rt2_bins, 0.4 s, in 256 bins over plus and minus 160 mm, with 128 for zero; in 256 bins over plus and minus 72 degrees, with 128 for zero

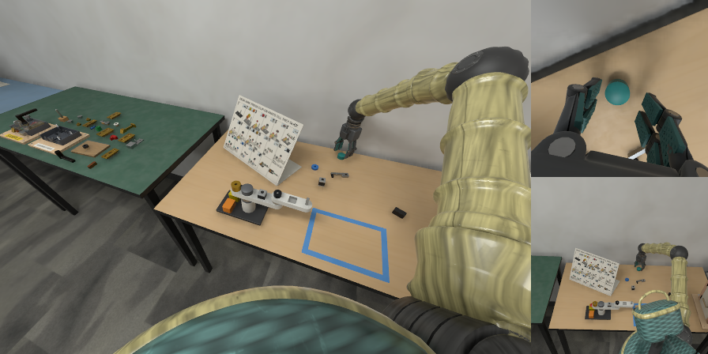R 820 -649 52, 1 1 -100, -96 -27 -1, 62. Base. Head -16 45. Camera 129 -24 696, 68 -19 -71, -27 -96 0

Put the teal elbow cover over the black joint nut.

0 130 127 122 128 128 128 114 128 128 128 128 128
